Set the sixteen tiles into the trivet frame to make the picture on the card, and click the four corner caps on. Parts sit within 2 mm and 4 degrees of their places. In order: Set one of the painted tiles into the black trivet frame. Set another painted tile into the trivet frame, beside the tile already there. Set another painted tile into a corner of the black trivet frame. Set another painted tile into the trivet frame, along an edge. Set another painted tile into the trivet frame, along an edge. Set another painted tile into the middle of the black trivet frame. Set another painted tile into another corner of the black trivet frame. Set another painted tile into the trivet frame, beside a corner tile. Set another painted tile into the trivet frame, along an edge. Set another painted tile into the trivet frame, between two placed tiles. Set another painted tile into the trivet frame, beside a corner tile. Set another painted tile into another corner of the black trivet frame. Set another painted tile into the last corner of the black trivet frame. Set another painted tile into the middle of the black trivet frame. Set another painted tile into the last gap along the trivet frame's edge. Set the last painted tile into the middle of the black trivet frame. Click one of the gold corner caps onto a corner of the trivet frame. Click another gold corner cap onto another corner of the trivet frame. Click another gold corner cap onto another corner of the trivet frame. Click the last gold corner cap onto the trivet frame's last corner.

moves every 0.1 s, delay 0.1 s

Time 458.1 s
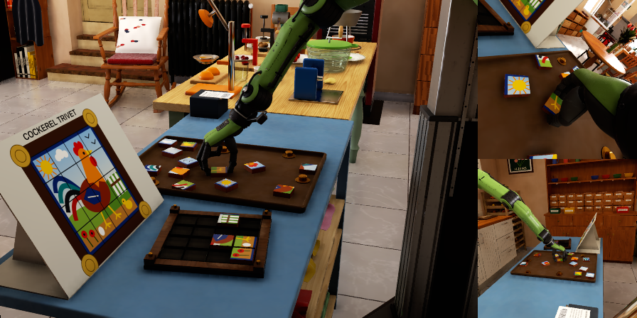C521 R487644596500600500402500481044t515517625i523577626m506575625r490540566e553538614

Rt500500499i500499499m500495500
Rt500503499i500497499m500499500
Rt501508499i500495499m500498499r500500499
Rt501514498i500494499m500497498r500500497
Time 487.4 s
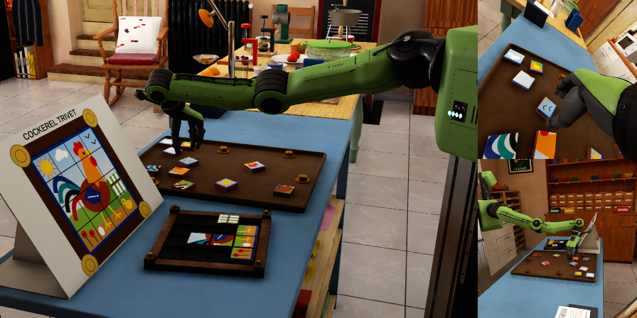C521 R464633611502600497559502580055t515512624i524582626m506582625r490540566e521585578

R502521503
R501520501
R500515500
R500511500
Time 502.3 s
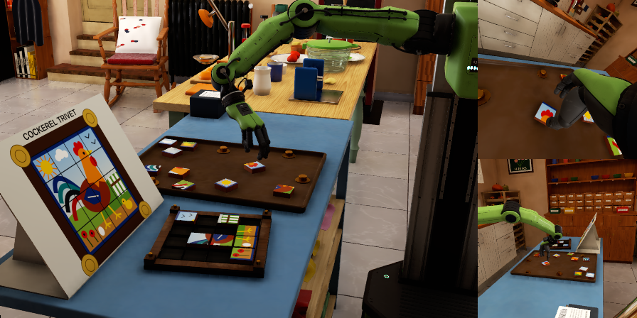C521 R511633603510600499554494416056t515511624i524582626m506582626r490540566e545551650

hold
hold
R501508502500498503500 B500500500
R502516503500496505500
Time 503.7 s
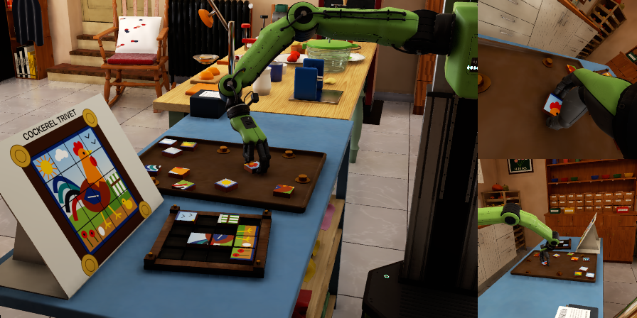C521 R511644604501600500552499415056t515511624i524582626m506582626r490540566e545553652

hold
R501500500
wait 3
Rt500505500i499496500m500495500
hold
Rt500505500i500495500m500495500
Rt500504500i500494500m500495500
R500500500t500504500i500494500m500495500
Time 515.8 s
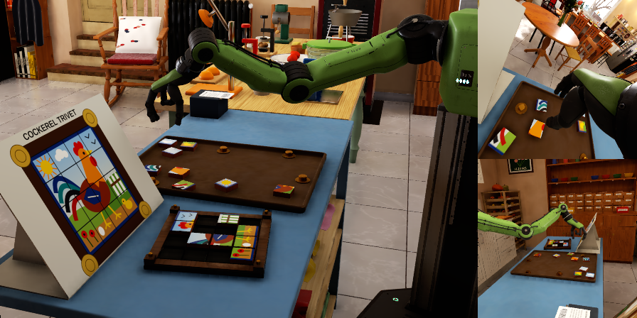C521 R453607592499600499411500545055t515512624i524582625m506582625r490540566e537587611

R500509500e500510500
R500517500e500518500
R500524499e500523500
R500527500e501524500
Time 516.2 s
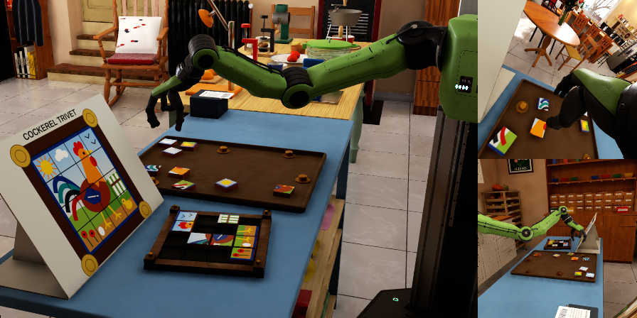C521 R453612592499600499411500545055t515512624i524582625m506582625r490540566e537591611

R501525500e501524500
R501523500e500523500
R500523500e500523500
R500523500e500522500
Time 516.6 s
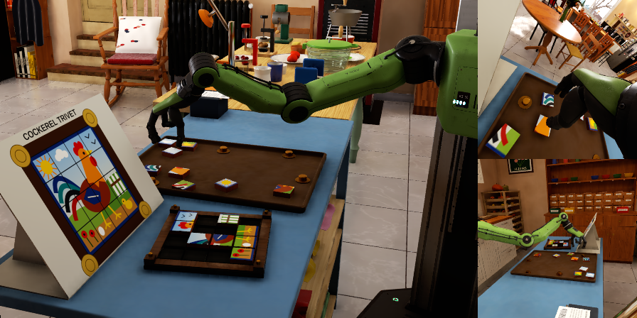C521 R453623592500600499411500545055t515512624i524582625m506582625r490540566e538601611

R500522500e500522500
R501519500e500521500
R500514500e499518500
R500506500e499510500
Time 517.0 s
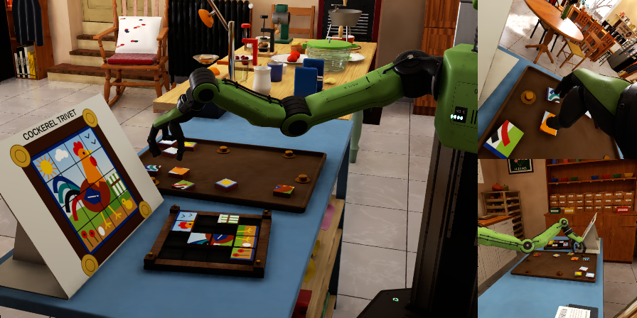C521 R453632592500600499411500545055t515512624i524582625m506582625r490540566e537611611

hold
hold
hold
hold
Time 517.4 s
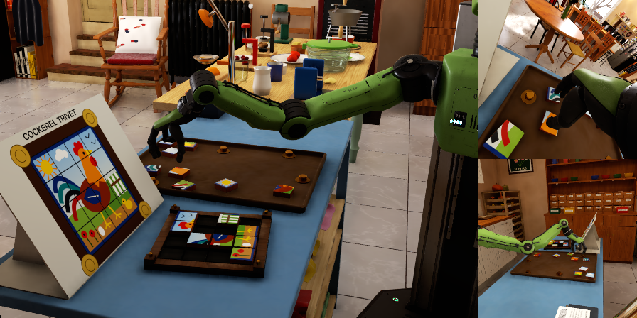C521 R453633592499600499411500545055t515512624i524582625m506582625r490540566e537613611

R492497504500497500500
R483494508500494500500
R477495512500492500500
R476500513500491500500
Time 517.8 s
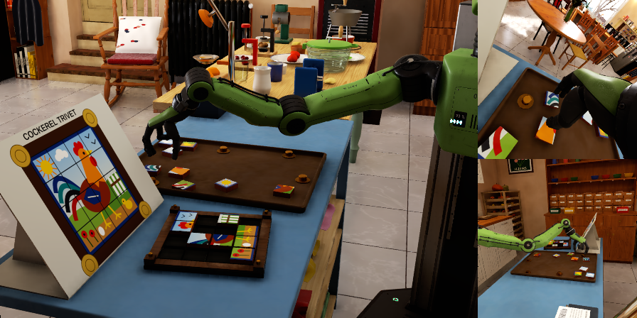C521 R449632594500600499409500541055t515512624i524582625m506582625r490540566e536610611

R479504512501492501500
R484506509501494501500
R491504505500497501500
hold
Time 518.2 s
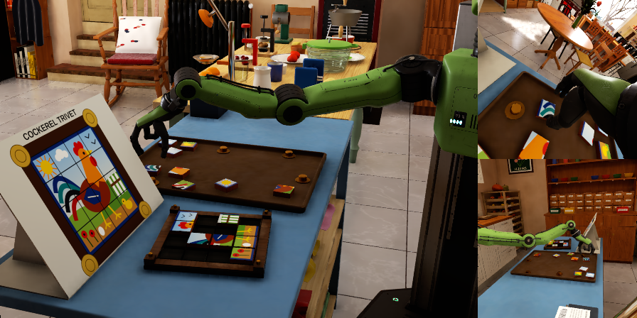C521 R440633599500600499405500530055t515512624i524582625m506582625r490540566e534602610

hold
hold
R500508499
R500517497501500500500
R500521497
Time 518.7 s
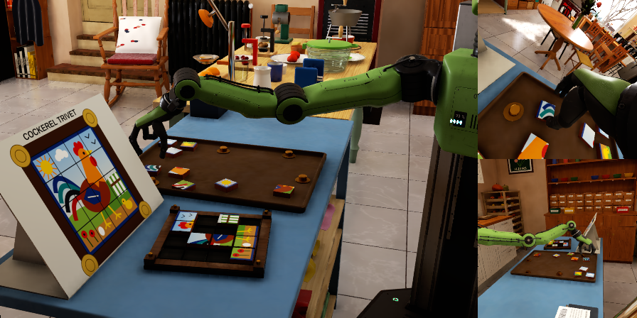C521 R440633599499600499405500530055t515512624i524582625m506582625r490540566e534602610

R500520498
R501516499500501500500
R501511500
R500506500
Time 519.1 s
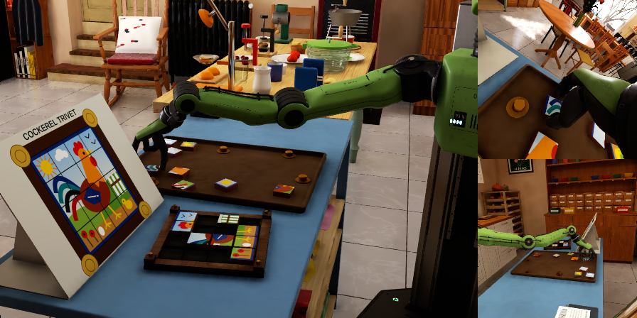C521 R440643598500600500405500531055t515512624i524582625m506582625r490540566e535605609

hold
hold
hold
Rt500505500i500495500m500495500
hold
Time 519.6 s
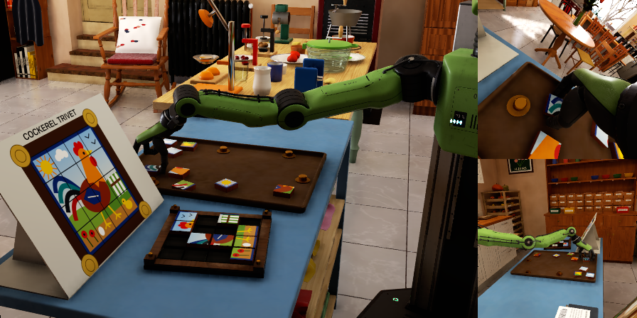C521 R440644598500600500405500531055t515512624i524582625m506582625r490540566e535605609

Rt500505500i500495500m500495500
Rt500504500i500495500m500495500
Rt500504500i500495500m500495500
Rt500499500i500495500m500501500
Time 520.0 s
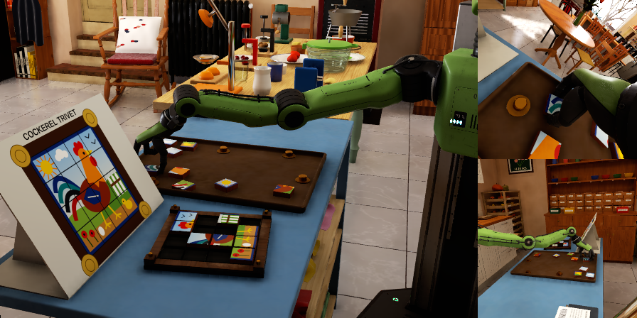C521 R440644598500600500405500531044t515517624i524575625m506576625r490540566e535605609

Ri500495500m500501500
Rt500501500i499500500m500499500
Rt500508499i500499499m500496499r500500499
Rt501513499i500498500m500494499r500500497
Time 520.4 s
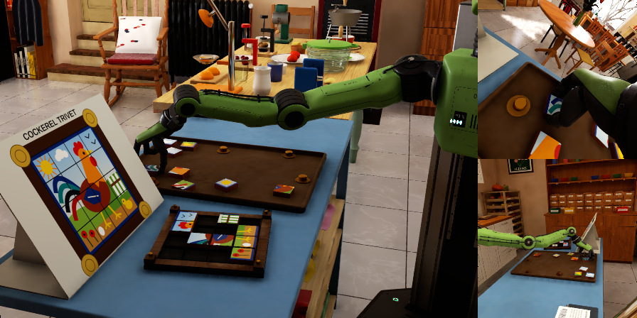C521 R440644598500600500405500531044t515515624i523572625m506576625r490540566e535605609

Rt501513498i500495499m500494498
Rr500500497
Ri499493499m500493499r500500497
Rm500493499
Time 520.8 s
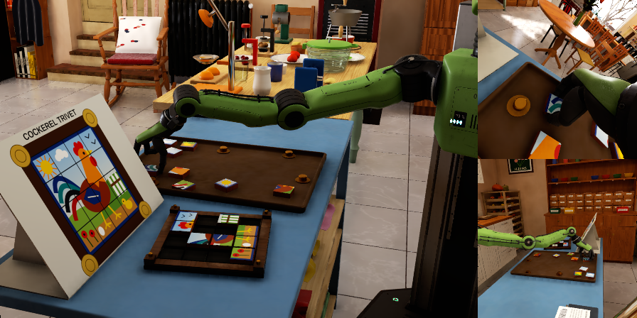C521 R440644598500600500405500531040t515518624i524573625m506575625r490540563e535605609

R501488500t500512498r500500497
R501468500499499500500
R504462500499501500500i500495499r500501497
R510474501499505500500
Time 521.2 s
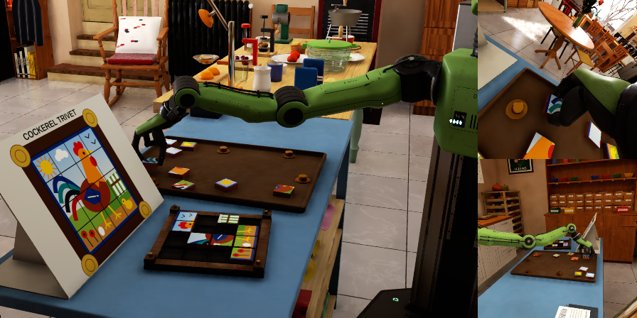C521 R440636598499600499405500530040t515518624i524572625m506574625r490540559e535603609

R517489501499510499500
R524495501499514498500r500501498
R530498501499517498500
R535500501500518499500
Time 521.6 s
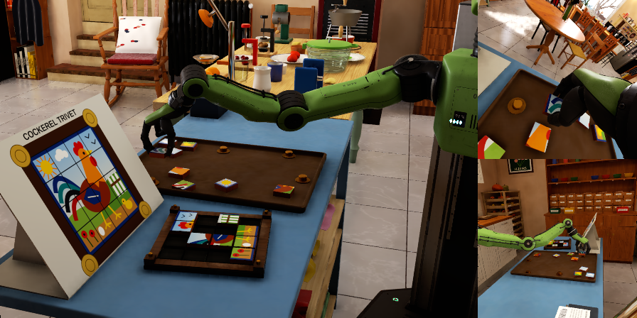C521 R448631598500600498411501545040t515518624i524572625m506574625r490542557e535607612

R534504501500517500500
R529507501500514500500
R520506501500510500500
R510503501
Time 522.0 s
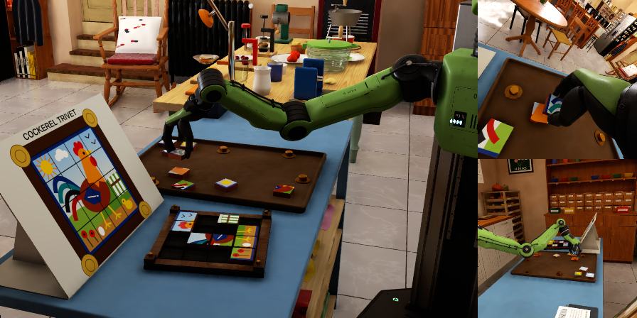C521 R460632598499600498422501563040t515518624i524572625m506574625r490542556e538616617

hold
R501500500500500499500
hold
R500500500 B501500503
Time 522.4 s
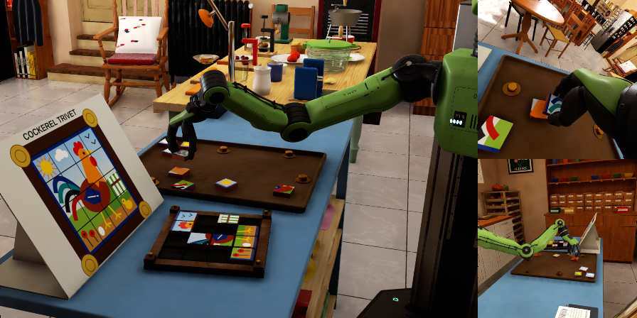C521 R462633599500600498425501566040t515518624i524572625m506574625r490542556e539617618

R500500500 B505500514
B510500530
R500501497 B514501546
B518501558
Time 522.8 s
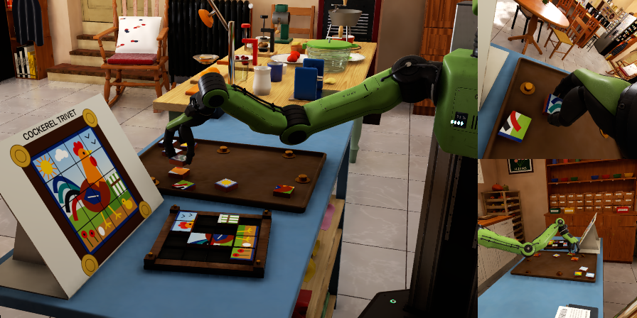C521 R461633585500600498421501562040t515518624i524572625m506574625r490542556e537617611

R501500498 B521501566
R501499499 B523501570
B524502573
R501499499 B523502571
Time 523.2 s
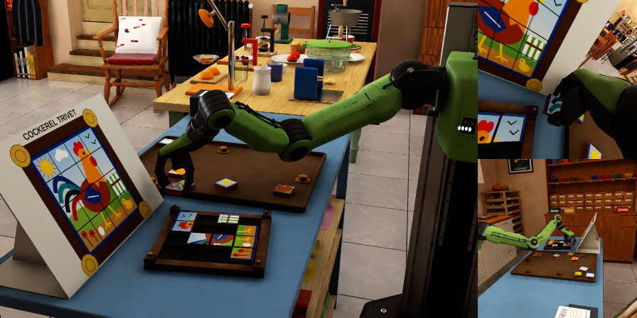C521 R463633545500600498412501547040t515518624i524572625m506574625r490542556e534617580

B521501565
B518501554
B514501543
R499499501t502512498i499494499r500501500 B509501529
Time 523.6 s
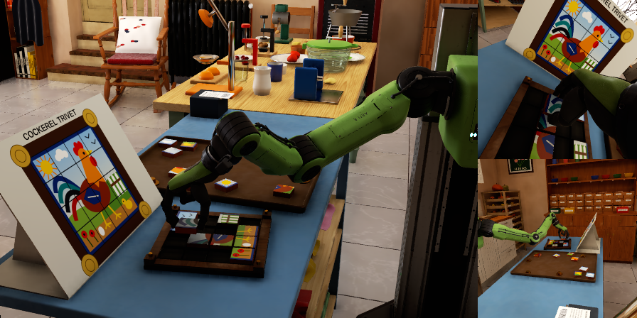C521 R475633496501600498404501528040t515518624i524572625m506574625r490542556e536617549

B504500513
R499499503
hold
R500499500
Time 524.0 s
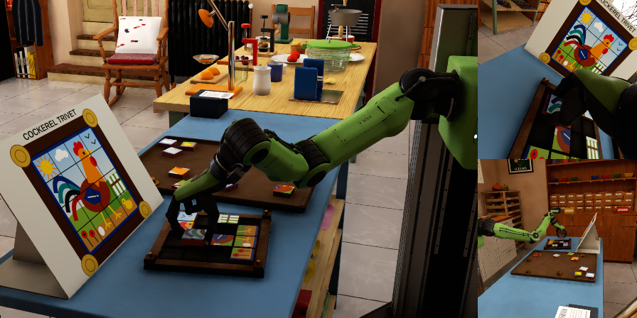C521 R478633489501600498403501525040t516518624i524572625m506574625r490543556e538617540

hold
hold
Rt499512498
hold
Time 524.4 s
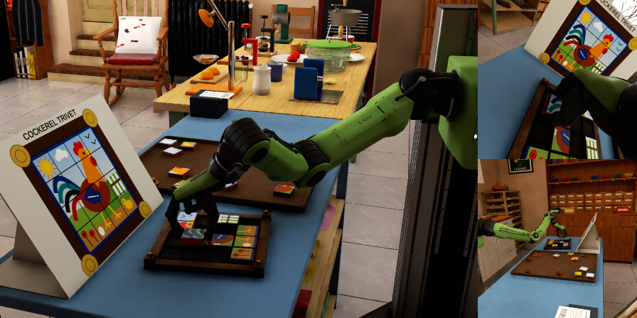C521 R478633489501600498403501525040t516518624i524572625m506574625r490543556e537617540

hold
R501504500501499501500
R501509500501498501500
R501513499501499501500
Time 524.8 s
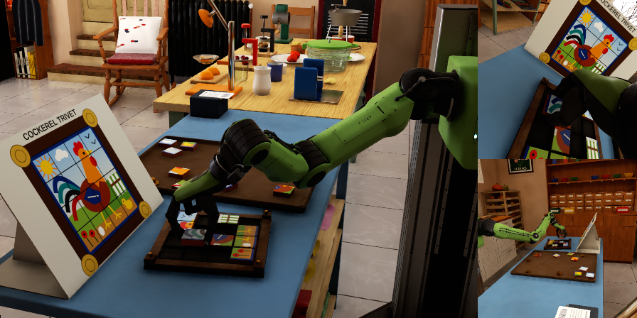C521 R478634489500600499403500524040t515518624i524572625m506574625r490543556e538618541

R501513499501499501500
R501513500
R500512500
R500509500
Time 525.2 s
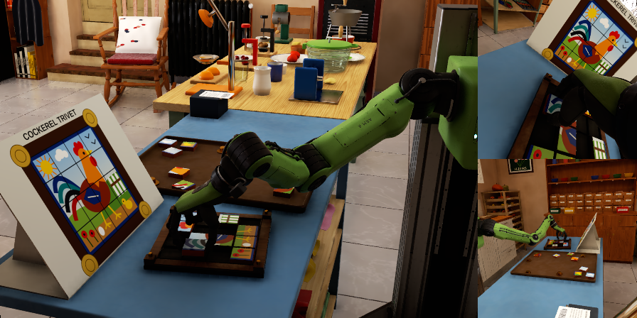C521 R478640489499600500403499523040t515518624i524572625m506574625r490543556e538621542

R500506500500500500500
hold
hold
hold
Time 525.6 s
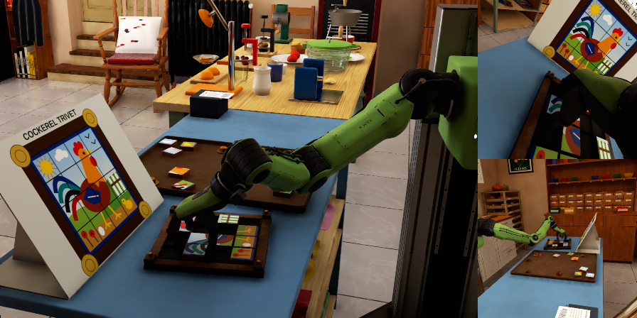C521 R478642488499600501403499523040t515518624i524572625m506574625r490543556e539622542

R500500500500500500500t500506499i500497499m500497499
Rt501500500i500499500m500499500
Rt500499500i500502500m500502500
Rt500498500i500503500m500503500
R501499500t500497500i500504500m500504500
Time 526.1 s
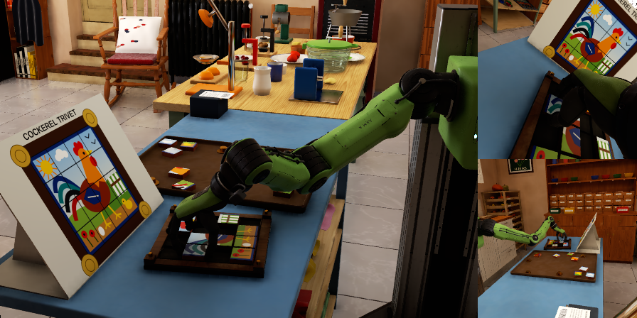C521 R478642488499600501403499523043t516516624i524573625m506575626r490543556e539622542

R501496501t500494500i500508500m500506500r500499502
R500489501t500496500r500499505
R500480500499499500500r500499505
R500470500498499500500r500499505
